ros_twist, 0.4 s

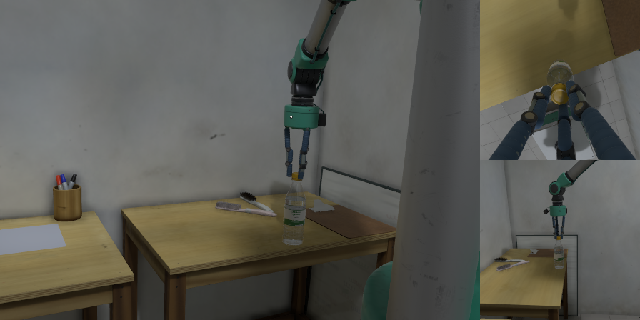R 841 -293 217, 1 -1 -100, 35 -94 1, 30. Camera -220 463 485, 87 -46 -18, -46 -89 5

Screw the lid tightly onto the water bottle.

twist: {linear: {x: 0.005, y: -0.003, z: 0.026}, angular: {x: 0.00, y: 0.01, z: -0.01}}
gripper: {position: 0.052}
